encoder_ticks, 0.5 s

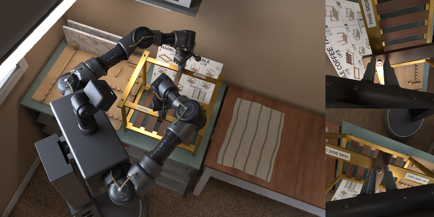R joints 107 -14 -109 91 -67 16 122, 437 84 382, 0 0 -100, -96 30 0, 19. L joints 102 13 -131 47 -69 34 -128, 681 291 381, -1 0 -100, -96 -27 1, 19. Torso joints 923. Base. Camera -25 -571 1849, 28 40 -87, 87 -49 5
3263,1894,811,3083,1285,2228,3439,19,3209,2197,560,2582,1262,2439,586,19,923,0,0,2048

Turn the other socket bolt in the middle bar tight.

3340,1869,710,3111,1427,2281,2780,19,3182,2198,642,2531,1190,2385,1249,19,923,0,0,2048
